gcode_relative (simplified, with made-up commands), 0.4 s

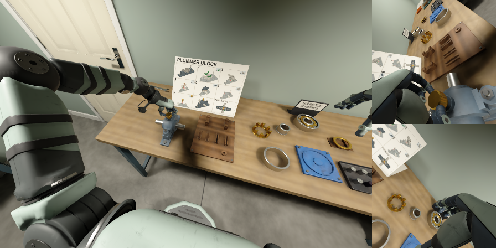R 449 -355 344, 0 0 -100, 100 0 0, 81, tips 13 -10 103, 18 89 104, 3 90 105, -11 90 102. L 519 208 124, -1 -1 -100, -37 93 0, 13, tips 14 -21 91, 14 -57 92, 6 -38 53, -8 -35 48. Base. Head 14 52. Camera 127 19 597, 60 15 -79, 25 -97 0

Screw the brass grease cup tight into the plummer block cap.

T1 G91 G1 X0.5 Y-0.7 Z-0.4
T2 G91 G1 X0.8 Y-0.2 Z-0.6 A0.0 B0.2 C4.2 S14.3
T2 M100 (thumb) 1.0 5.2 1.6
T2 M100 (index) -0.6 -7.1 2.7
T2 M100 (middle) 0.0 1.0 1.2
